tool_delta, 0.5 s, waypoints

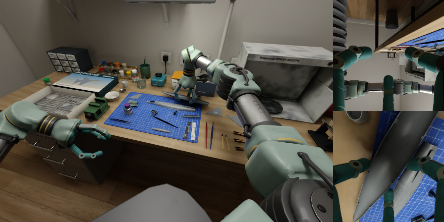R 112 460 663, 0 100 0, -48 0 -88, 61, tips 0 -39 143, 33 19 143, -33 20 144. L -226 408 318, 84 53 3, -30 42 86, 58, tips 0 37 146, 32 -19 147, -32 -19 147. Camera 493, 0 64 77, 100 0 0

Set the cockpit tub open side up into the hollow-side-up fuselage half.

R502569480500500501497t500502500i499500500m501499500 L500500500501500500501t500500500i500500500m500500500
